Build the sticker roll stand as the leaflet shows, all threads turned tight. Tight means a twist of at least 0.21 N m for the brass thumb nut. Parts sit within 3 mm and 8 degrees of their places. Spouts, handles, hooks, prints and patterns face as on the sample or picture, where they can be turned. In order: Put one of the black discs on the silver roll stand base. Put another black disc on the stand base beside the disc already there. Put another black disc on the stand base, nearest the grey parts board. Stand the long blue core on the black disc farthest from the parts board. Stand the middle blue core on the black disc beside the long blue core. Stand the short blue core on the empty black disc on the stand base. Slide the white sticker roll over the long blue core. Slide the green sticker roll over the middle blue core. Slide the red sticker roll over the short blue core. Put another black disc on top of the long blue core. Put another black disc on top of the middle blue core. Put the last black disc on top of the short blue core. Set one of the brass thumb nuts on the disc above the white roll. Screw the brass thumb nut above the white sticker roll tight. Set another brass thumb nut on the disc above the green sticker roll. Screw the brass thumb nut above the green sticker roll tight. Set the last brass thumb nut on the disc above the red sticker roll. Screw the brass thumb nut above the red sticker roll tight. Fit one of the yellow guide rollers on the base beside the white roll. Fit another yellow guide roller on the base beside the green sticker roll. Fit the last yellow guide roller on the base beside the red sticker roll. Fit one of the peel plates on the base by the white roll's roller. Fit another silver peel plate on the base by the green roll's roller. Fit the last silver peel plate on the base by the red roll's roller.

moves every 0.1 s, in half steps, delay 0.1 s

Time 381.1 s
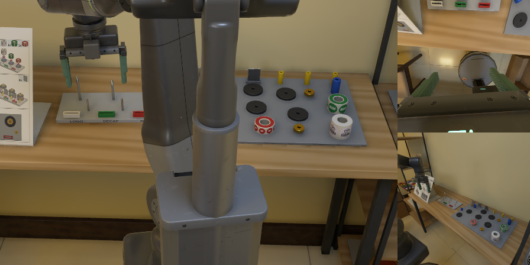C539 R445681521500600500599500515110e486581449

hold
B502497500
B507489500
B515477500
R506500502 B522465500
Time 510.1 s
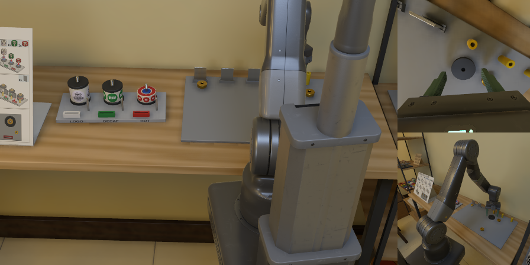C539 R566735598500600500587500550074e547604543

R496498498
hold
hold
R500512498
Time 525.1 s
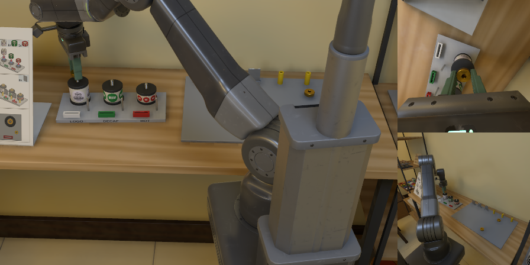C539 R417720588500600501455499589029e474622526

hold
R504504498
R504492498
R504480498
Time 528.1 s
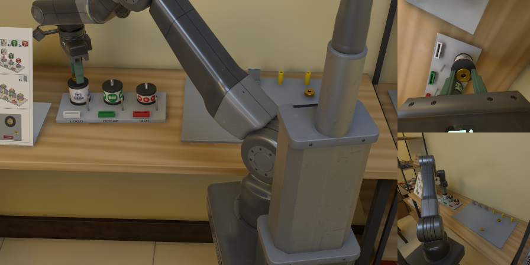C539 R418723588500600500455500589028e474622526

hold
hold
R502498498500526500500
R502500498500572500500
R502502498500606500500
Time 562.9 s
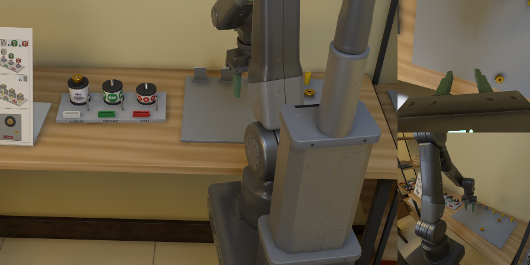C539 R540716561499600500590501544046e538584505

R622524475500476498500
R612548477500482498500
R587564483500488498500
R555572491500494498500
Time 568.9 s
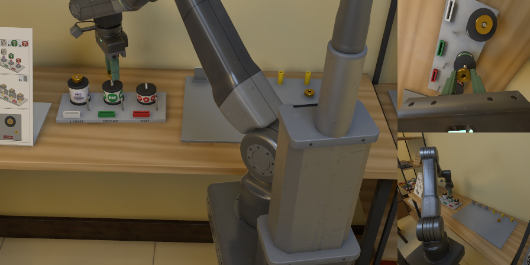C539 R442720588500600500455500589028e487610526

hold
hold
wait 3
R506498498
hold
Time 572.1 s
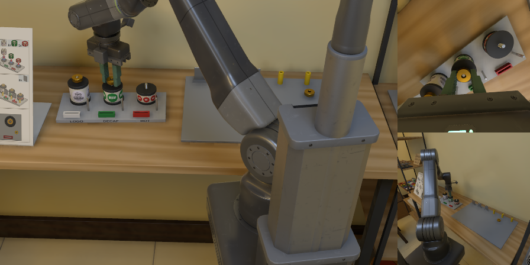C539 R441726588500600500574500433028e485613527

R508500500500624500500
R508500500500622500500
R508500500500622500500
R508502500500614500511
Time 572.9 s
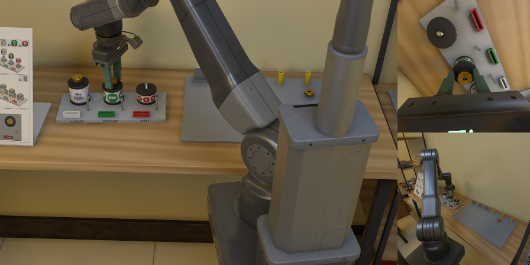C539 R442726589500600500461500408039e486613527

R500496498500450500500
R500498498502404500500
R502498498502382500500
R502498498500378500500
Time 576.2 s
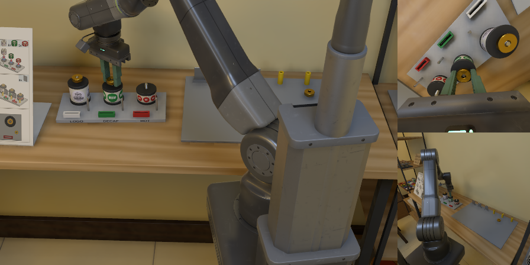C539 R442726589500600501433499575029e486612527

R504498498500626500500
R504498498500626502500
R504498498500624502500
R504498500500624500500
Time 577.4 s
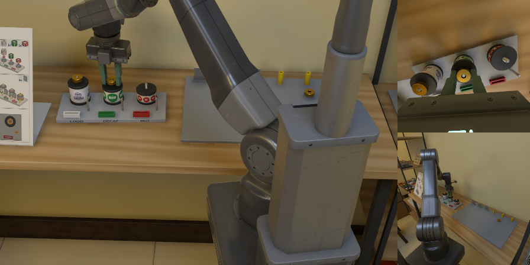C539 R441726588500600501592500462029e485612527

R508498500500624500500
R508498500500624500500
R508498500500624500500
R508498500500624500500
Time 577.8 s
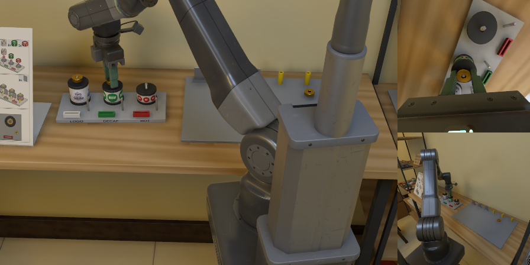C539 R441726588500600500528500404029e485612527

R508498500500616500510
R508498498500576500500
hold
R508498498500506498500
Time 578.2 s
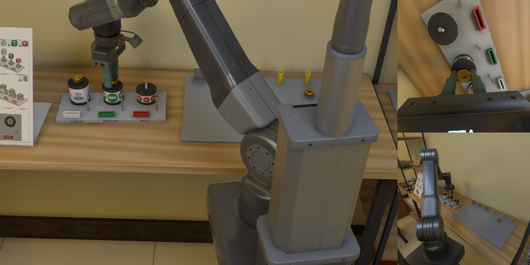C539 R441726588499600501463500407029e486612527

hold
hold
hold
hold
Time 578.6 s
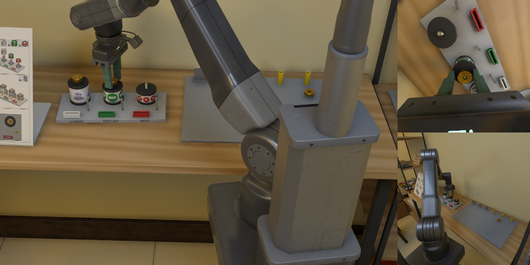C539 R442726589500600501462501407039e486612527

hold
R502498498500450500500
R502498498500400500500
R502498498500380500500
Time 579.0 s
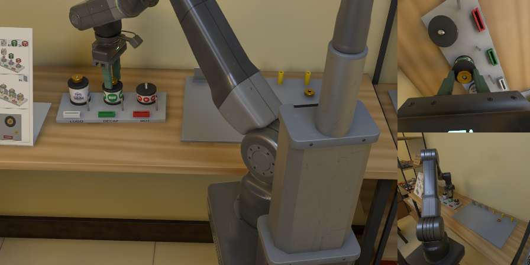C539 R442726588500600501485501401039e485612527

R502498498500378500500
R502498500500378500500
R502498500500378500500
R502498498500378500500
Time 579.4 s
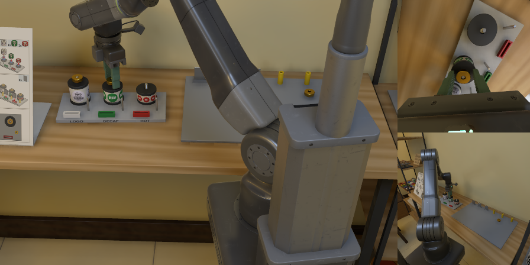C539 R442726589500600500568500426039e486613527

R502498498500378500500
R502498498502378500500
R502498498502378500500
R502498498500376498500
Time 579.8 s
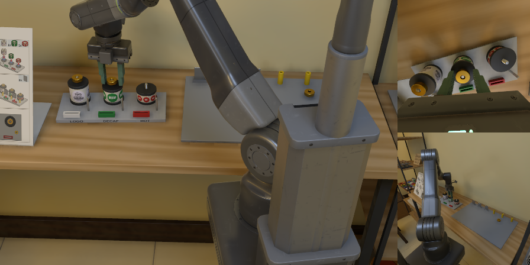C539 R442726588500600501600500507039e486612527

R502498498500376498500
R502498498500378500500
R502496498500378500500
R502498500500378500500
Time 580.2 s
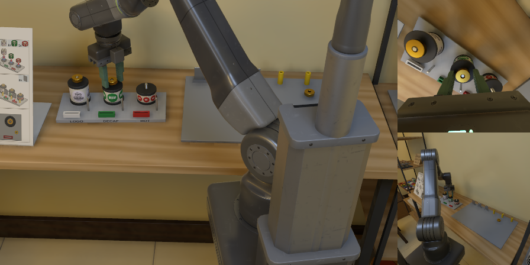C539 R442726588500600500557500582039e486612527

R502498498502378500500
R502498498502378500500
R502498498500378498500
R502498500500378498500
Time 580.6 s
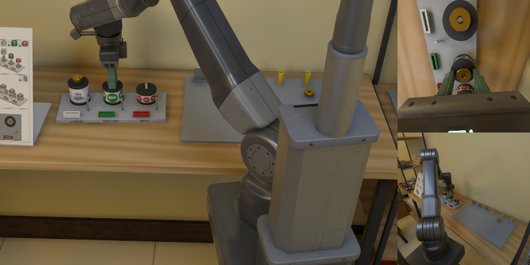C539 R442726588500600501471499596039e485612527

R502498498500378500500
R502498498500378500500
R502498498500386500461
R500498498500426500500
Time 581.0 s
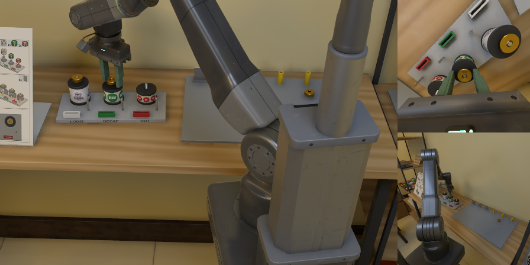C539 R442726588500600500407500538039e485613527

hold
hold
R504498498500500500500
R506498498
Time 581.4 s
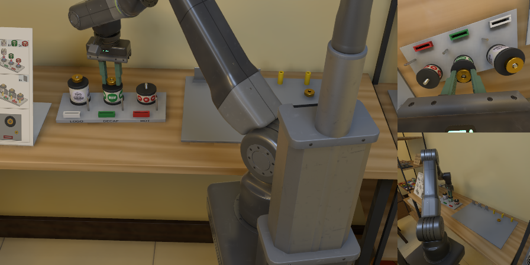C539 R441726588500600500401500517029e485613527

R506498498500508500500
R506498498500550500500
R506498498500596500500
R506498498500620500500
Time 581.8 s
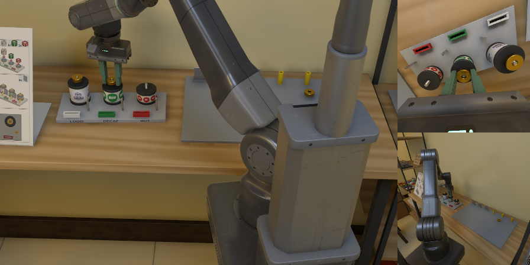C539 R441726588500600500408500539029e485613527

R506498498500624500500
R506498498500624500500
R506498498500624500500
R506498498500626500500
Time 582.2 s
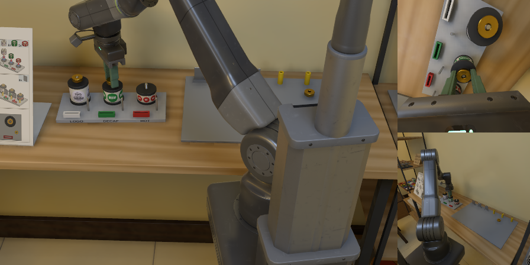C539 R441726588500600500472500596029e485613527

R506498498500626500500
R506498498500624500500
R506498500500624500500
R506498500500626500500
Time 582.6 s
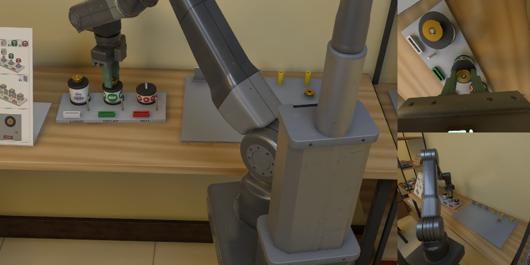C539 R441726588500600500557500582029e485613527

R506498500500626500500
R506498500500624500500
R506498500500624502500
R506498500500626502500
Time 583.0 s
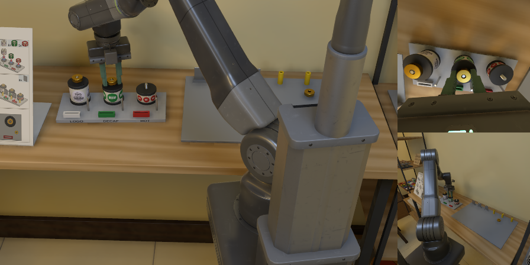C539 R441726588500600500600500506029e485613527

R506498500500626500500
R506498500500624500500
R506498500500624500500
R506498500500626500500
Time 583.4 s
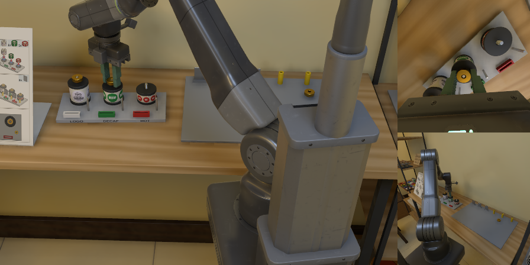C539 R441726588500600500567500426029e485613527

R508498500500626500500
R508498500500624500500
R508498500500616500510
R508498498500576500500
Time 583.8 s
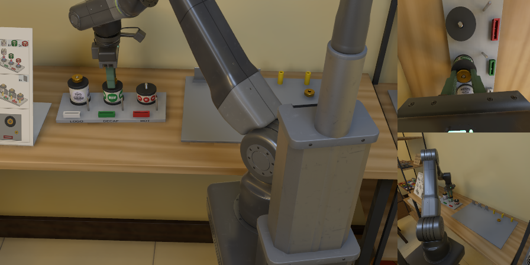C539 R441726588499600501484501401029e485612527

hold
hold
R504498500500502498500
hold
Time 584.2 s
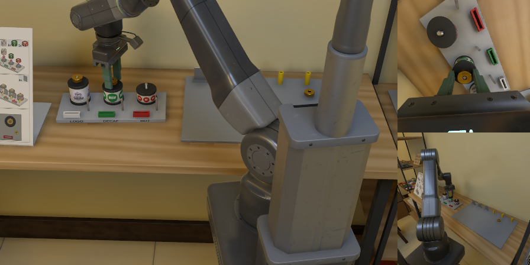C539 R442726589500600501463501407039e486612527

R500498498500492500500
R500498498500450500500
R502498498500406500500
R502498498500384500500
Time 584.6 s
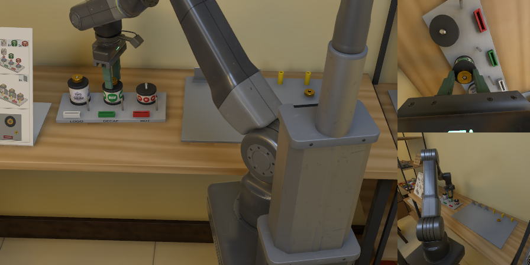C539 R442726589500600501486501401039e485613527

R502498498500378500500
R502498498500378500500
R502498498500378500500
R502498498500378500500
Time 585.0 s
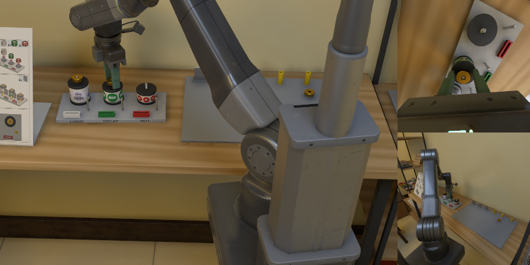C539 R442726588500600500568500426039e485612527

R502498498500378500500
R502498500500378500500
R502498500502376500500
R502498498502376500500
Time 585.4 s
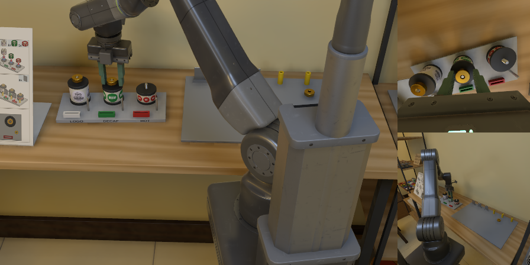C539 R442726589500600500600500507039e486613527

R502498498500378498500
R502498498500378498500
R500498498500378500500
R502498498500378500500
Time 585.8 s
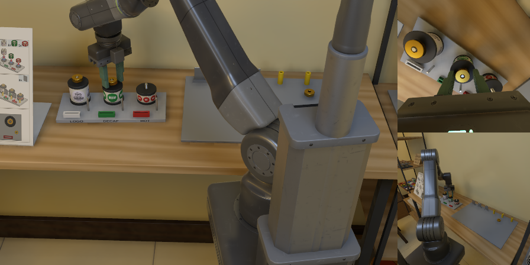C539 R442726588500600500557500582039e485613527

R502498498500378500500
R502498498502378500500
R502498498502378500500
R502498498500378498500
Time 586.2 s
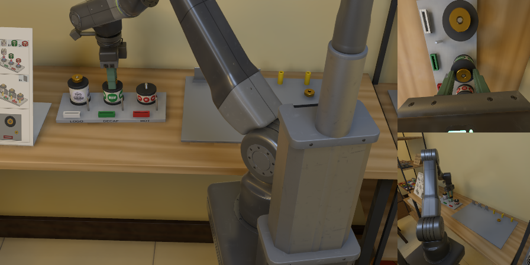C539 R442726588500600501471499596039e485612527

R502498500500378498500
R502498500500376500500
R502498498500386500461
R502498498500428500500
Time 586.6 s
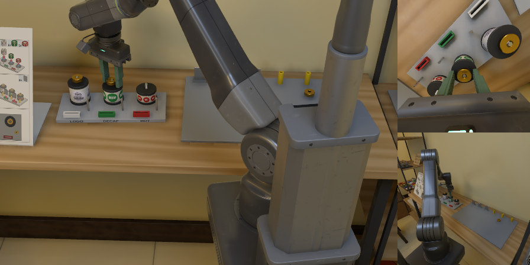C539 R442726589500600500407500537039e485613527

R502498498500472500500
hold
hold
hold
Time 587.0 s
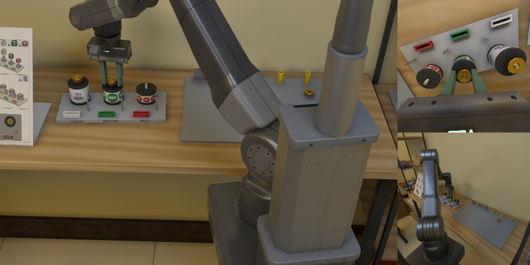C539 R441726589500600500401500516029e485613527

hold
hold
R506498498500550500500
R506498498500600500500
R506498498500622500500
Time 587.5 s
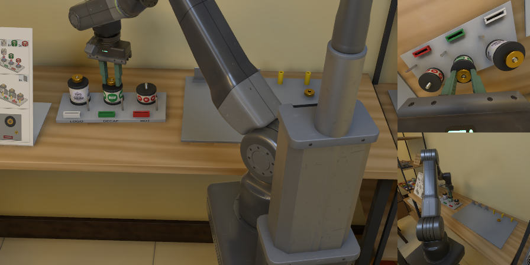C539 R441726589500600500413500549029e485613527

R504498498500624502500
R504498498500626502500
R504498498500626500500
R504498498500624500500
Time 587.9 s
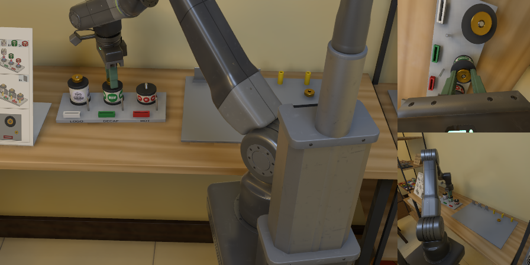C539 R442727588500600500484500599029e485613527

R504498498500624500500
R504498500500624500500
R504498500500624500500
R504498500500626500500
